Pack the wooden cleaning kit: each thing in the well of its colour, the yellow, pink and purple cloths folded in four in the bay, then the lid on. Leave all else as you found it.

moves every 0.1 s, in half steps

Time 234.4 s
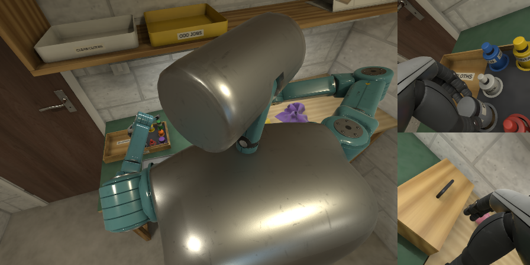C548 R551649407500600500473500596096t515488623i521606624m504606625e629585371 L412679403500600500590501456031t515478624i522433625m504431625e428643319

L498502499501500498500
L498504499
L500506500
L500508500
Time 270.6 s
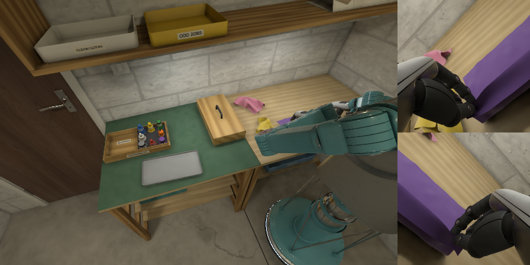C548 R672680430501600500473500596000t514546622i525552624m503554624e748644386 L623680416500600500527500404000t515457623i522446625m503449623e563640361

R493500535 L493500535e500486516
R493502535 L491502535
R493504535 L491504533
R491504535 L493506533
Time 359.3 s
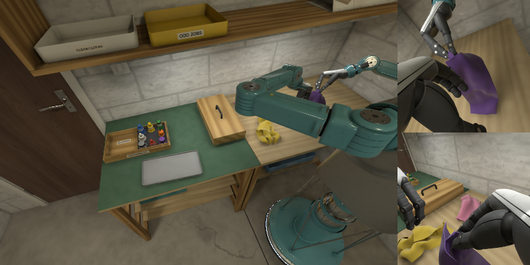C548 R650643445446568451433501575000t513542625i517554626m502547626e750620410 L619646424518597484426503433059t515490625i521416625m504416626e537592369

R506464502512512485500 L482512504482480483500
R506464502512512485500 L482512504482478483500
R508464502512512487500 L484514504480478482500
R506464502512512487500 L486514505480478482500
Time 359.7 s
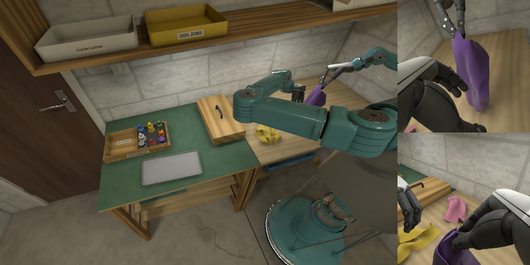C548 R651635446450578462441501581000t513542625i517554626m502547626e753614411 L616648424534591475438502421059t515490625i521416625m504416626e535596366

R504466501512512487500 L488514505482480483500
R502472501510512486500 L488516505487480480500
R500478500506510485500 L490518508492478477500e490520477
R498480499506508487500 L494520509494478476500
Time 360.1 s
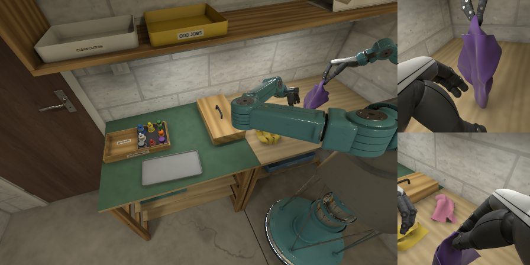C548 R652630447455585472448501585000t513542625i517554626m502547626e752610414 L614651426552581474452503413059t515490625i521416625m504416626e534601362

R498478501506510487500 L496520507494480476500
R499480502506510487500 L498522508494480476500
R498480501506510487500 L497522510494478476500
R498480499506510487500 L497524510492478475500
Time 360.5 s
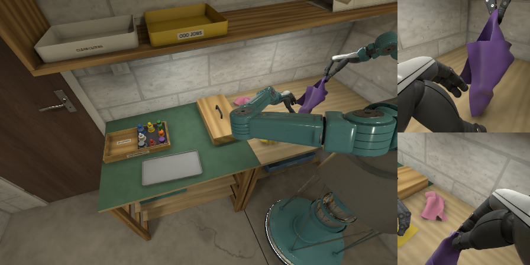C548 R652625447462590479455502589000t513542625i517554626m502547626e749607417 L614656428570569480467506406059t515490625i521416625m504416626e533608357

R498478501506510487500 L500524508492478475500
R498480501506508487500 L502522509494478476500
R498480501506510487500 L500522508494478476500
R496480501506510487500 L500522508495478474500
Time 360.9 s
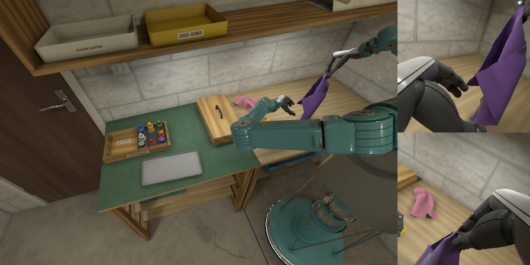C548 R651621448469594485462502592000t513542626i517554626m502547626e744603421 L615660430584554489484506402059t515490625i521416625m504416626e535617352

R498480501506510487500 L502524509495478474500
R498480501506510487500 L502524509494480476500
R498480501506510487500 L502522509494480476500
R498480501506510485500 L500524506494478476500
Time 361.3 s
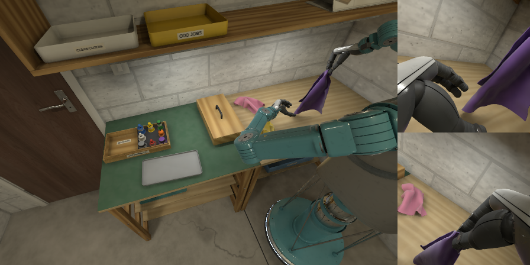C548 R651617449477597492469501595000t513542626i517554626m502547625e739599425 L615664432593537501500503400059t515490625i521416625m504416626e539628346

R498480501506508487500 L500524506494478478500
R498486501505506491500 L501516504494484482500
R500492500503504495500 L501510502497492489500
R500496500 L501504502499496496500
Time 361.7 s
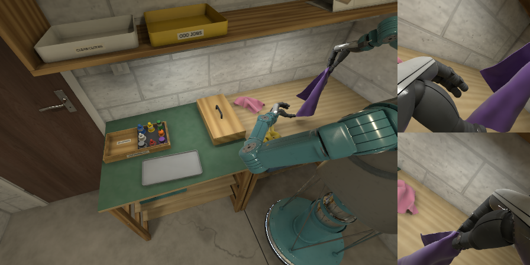C548 R651614449483598495473500596000t513542626i517554626m502547625e734596427 L615667434596526510510499401059t515490625i521416625m504416626e544636341

hold
hold
hold
hold
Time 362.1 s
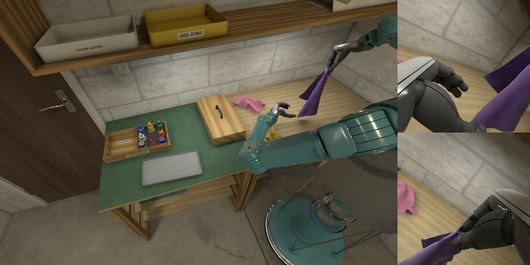C548 R651614449483598496473500596000t513542626i517554626m502547625e734596427 L615667434596526510510500401059t515490625i521416625m504416626e545637341

hold
hold
hold
hold
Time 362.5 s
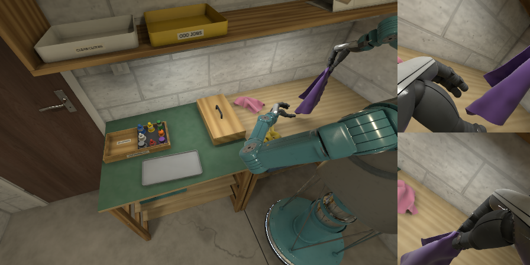C548 R651614449483598495472500596000t513542626i517554626m502547625e734596427 L615667434596526510510500401059t515490625i521416625m504416626e545637341

hold
hold
hold
hold
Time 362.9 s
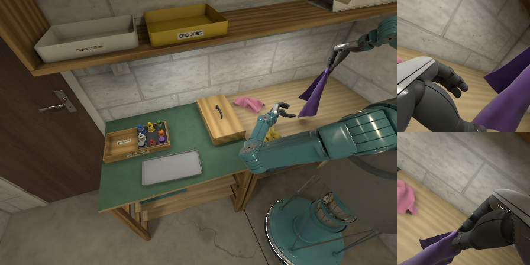C548 R651614449483598495472500596000t513542626i517554626m502547625e734596427 L615667434596526510510500401059t515490625i521416625m504416626e545637341

hold
hold
hold
hold
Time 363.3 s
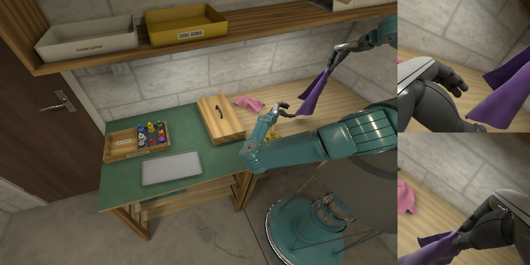C548 R651614449483598495472500596000t513542626i517554626m502547625e734596427 L615667434596526510510500401059t515490625i521416625m504416626e545637341

hold
hold
hold
hold
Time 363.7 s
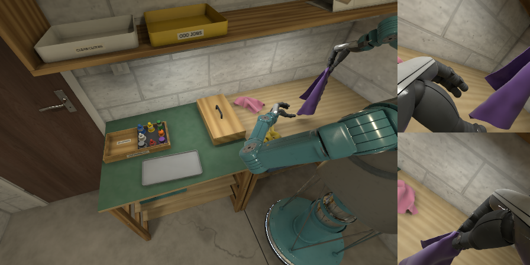C548 R651614449483598495472500596000t513542626i517554626m502547625e734596427 L615667434596526510510500401059t515490625i521416625m504416626e545637341

hold
hold
hold
hold
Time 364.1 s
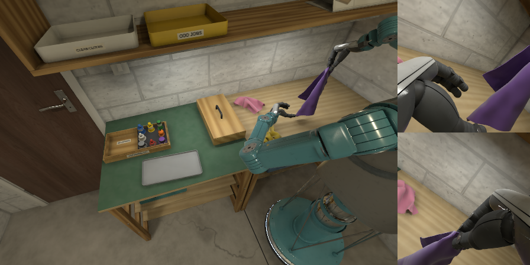C548 R651614449483598495472500596000t513542626i517554626m502547625e734596427 L615667434596526510510500401059t515490625i521416625m504416626e545637341

hold
hold
hold
hold
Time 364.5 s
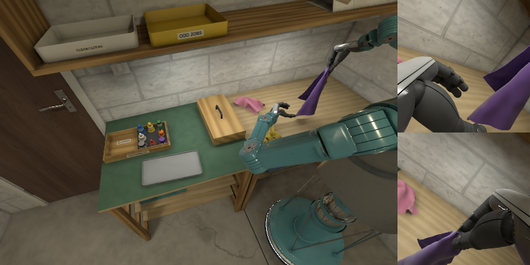C548 R651614449483598495472500596000t513542626i517554626m502547625e734596427 L615667434596526510510500401059t515490625i521416625m504416626e545637341

hold
hold
hold
hold
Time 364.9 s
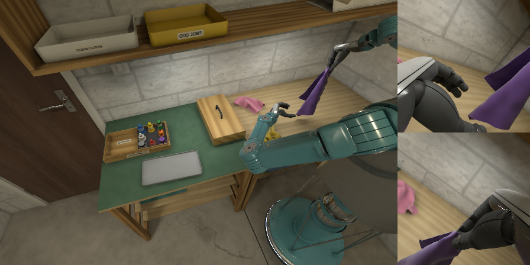C548 R651614449483598495472500596000t513542626i517554626m502547625e734596427 L615667434596526510510500401059t515490625i521416625m504416626e545637341

hold
hold
hold
hold
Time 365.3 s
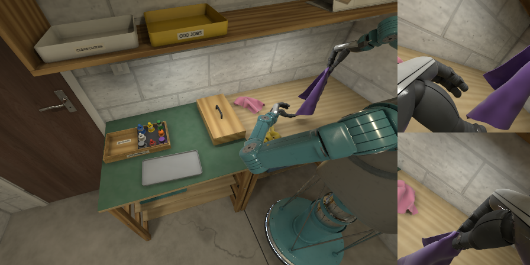C548 R651614449483598495472500596000t513542626i517554626m502547625e734596427 L615667434596526510510500401059t515490625i521416625m504416626e545637341

hold
hold
hold
hold
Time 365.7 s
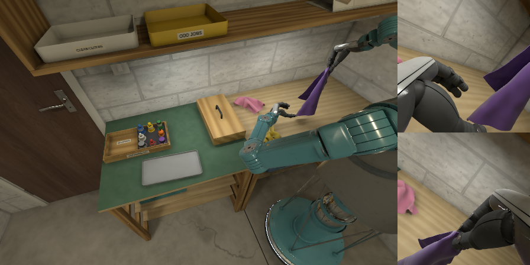C548 R651614449483598495472500596000t513542626i517554626m502547625e734596427 L615667434596526510510500401059t515490625i521416625m504416626e545637341

hold
hold
hold
hold
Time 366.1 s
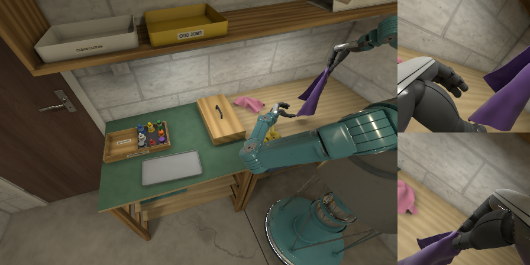C548 R651614449483598495472500596000t513542626i517554626m502547625e734596427 L615667434596526510510500401059t515490625i521416625m504416626e545637341

hold
hold
hold
hold
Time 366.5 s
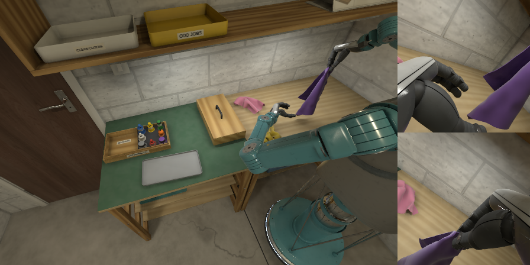C548 R651614449483598495472500596000t513542626i517554626m502547625e734596427 L615667434596526510510500401059t515490625i521416625m504416626e545637341

hold
hold
hold
hold
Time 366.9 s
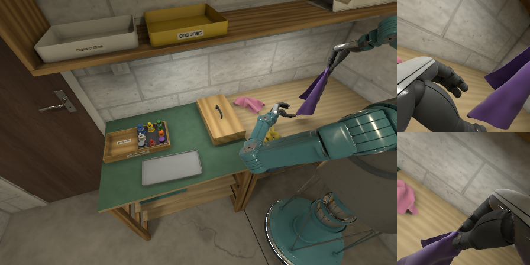C548 R651614449483598495472500596000t513542626i517554626m502547625e734596427 L615667434596526510510500401059t515490625i521416625m504416626e545637341

hold
hold
hold
hold
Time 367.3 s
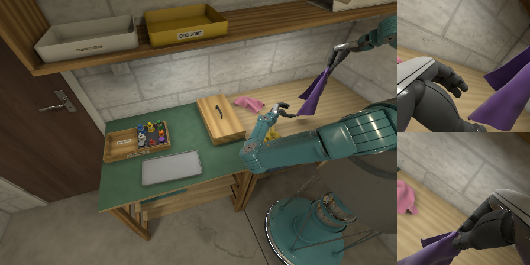C548 R651614449483598495472500596000t513542626i517554626m502547625e734596427 L615667434596526510510500401059t515490625i521416625m504416626e545637341

hold
hold
hold
hold
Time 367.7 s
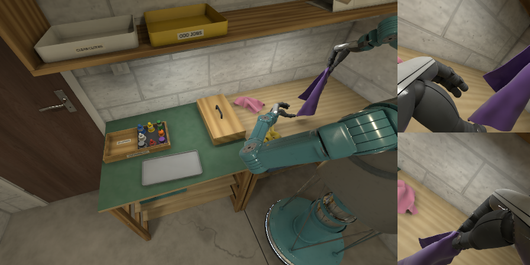C548 R651614449483598495472500596000t513542626i517554626m502547625e734596427 L615667434596526510510500401059t515490625i521416625m504416626e545637341

hold
hold
hold
hold
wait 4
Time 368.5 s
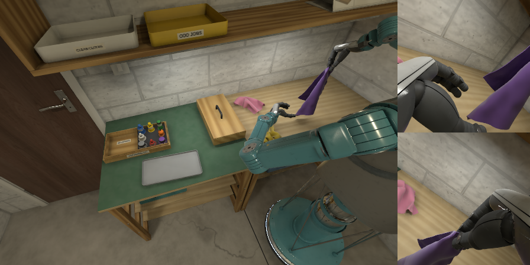C548 R651614449483598495472500596000t513542626i517554626m502547625e734596427 L615667434596526510510500401059t515490625i521416625m504416626e545637341

hold
hold
hold
hold
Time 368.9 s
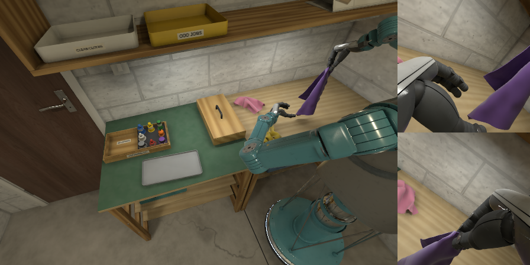C548 R651614449483598495472500596000t513542626i517554626m502547625e734596427 L615667434596526510510500401059t515490625i521416625m504416626e545637341

hold
hold
L504496509500502500500t500494500i500505500m500505500
L507490519501506502500i500511500m500511500
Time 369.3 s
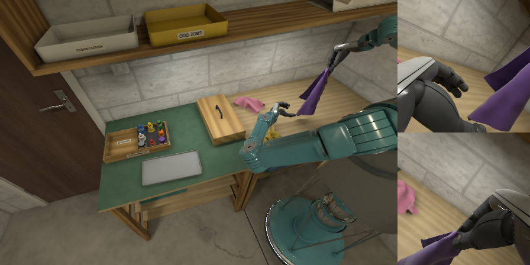C548 R651614449483598496472500596000t513542626i517554626m502547625e734596427 L616666435596526509509500400055t515488625i521418625m504418626e545637342

L511484530501510504500m500505500
L512480539500512506500t500496500i500505500m500506500
L513478543500512506500t500496500i500502500e504470561
Re502492501 L515478543500512506500t500496500e509470560
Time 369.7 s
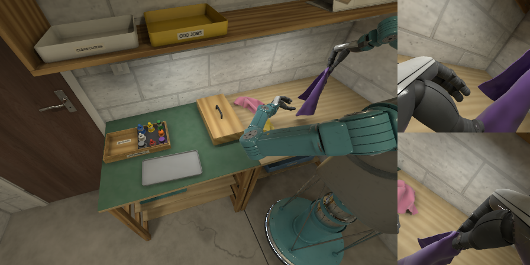C548 R651614449483598496472500596000t513542626i517554626m502547625e734596427 L619662443595530501501500400041t515483625i521426625m504426626e546632353

L515478543500514508500t500499500i500501500e516474556
L515478543500514508500t500495499i500504499m500502499e523478554
L513478543500512506500t500498500i501500500m500500499e525478552
L516480541500512506500i500499500
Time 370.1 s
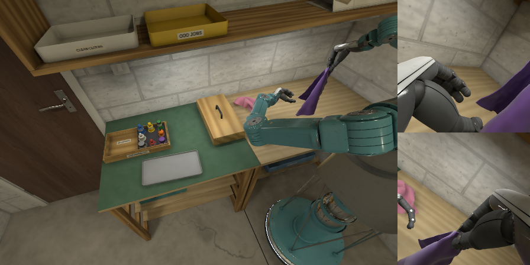C548 R651614449483598496472500596000t513542626i517554626m502547625e734595427 L622658452593535491490500400036t515479624i521428625m504427625e550627365

L520486534500510506500m500499500
L522494527501506504500
L524500519
L524506513500502500500
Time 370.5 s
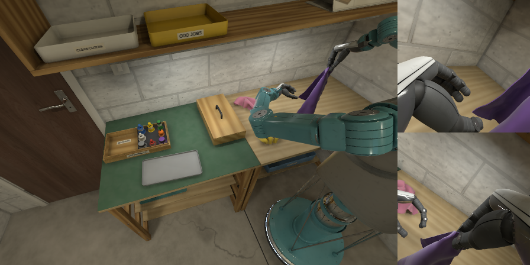C548 R651614449483598496472500596000t513542626i517554626m502547625e734595427 L626657457592537487486500401038t515480625i521427625m504426625e556625372

L517506507
L512504503
hold
hold
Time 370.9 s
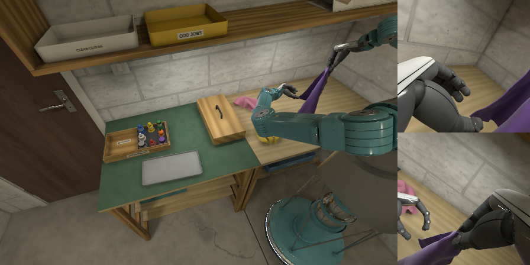C548 R651614449483598495472500596000t513542626i517554626m502547625e734595427 L628658458592537487485500401038t515480625i521427625m504426625e559626374

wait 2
L504502499t500498500i500501500m500501500
L511506497t500494500i500504500m500504500
L520508495
L525510492500498500500i500505500m500504500
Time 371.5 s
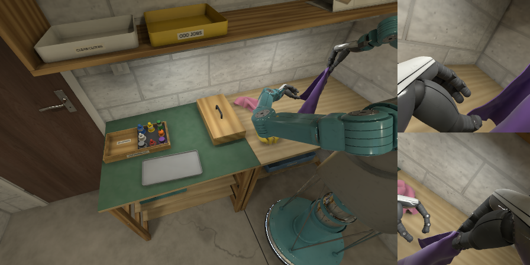C548 R651614449483598495472500596000t513542626i517554626m502547625e734595427 L631659457592537487485500401031t515475625i521430625m504429625e560626374

L525512492t500498499i500501500m500500501
L523512492t500491498i500505499m500502500
L518508494t500499500i500501500m500501500
L511504497499500502500t500494499i500504499m500502499
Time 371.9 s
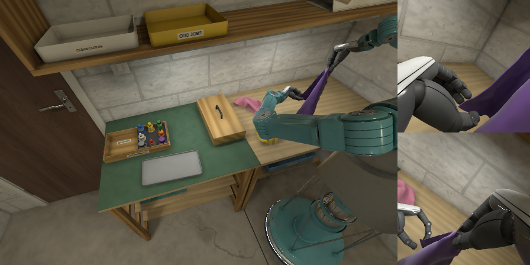C548 R651614449483598495472500596000t513542626i517554626m502547625e734595427 L636661456592537487486500401022t515469623i521434625m504431625e561628373

L506502500t500504501i500499501m500501500
L502500501
hold
Lt500499500i500503500m500502500
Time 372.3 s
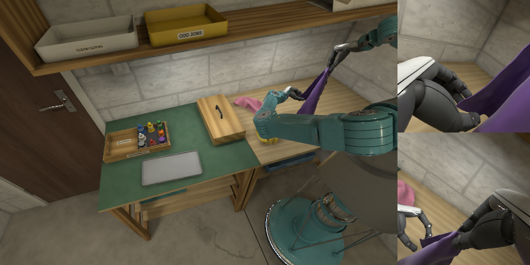C548 R651614449483598495472500596000t513542626i517554626m502547625e734595427 L636661455592538487486500401025t515472624i521433626m504432625e561628373

Lt500495500i500506500m500505500
Li500506500
Lt500496500i500506500m500505500
Lt500496500i500506500m500505500
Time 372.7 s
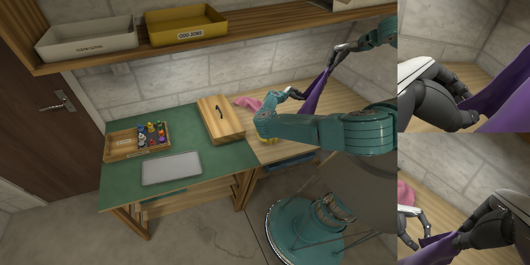C548 R651614449483598495472500596000t513542626i517554626m502547625e734595427 L636661455592538487486500401015t515468624i521439626m504437625e561628373

Li500506500m500505500
Lt500496500i500507499m500505500
Lt500496500i500507499m500505500
Lt500496500m500505500
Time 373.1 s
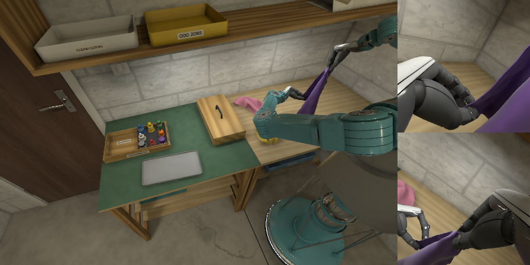C548 R651614449483598495472500596000t513542626i517554626m502547625e734595427 L636661455592538487486500401003t516464624i521447625m504443625e561628373

Lt499496500i500504500m500505500
Lt499495500i500505499m500505500
Lt500494500m500505500
Lt500493500m500505500
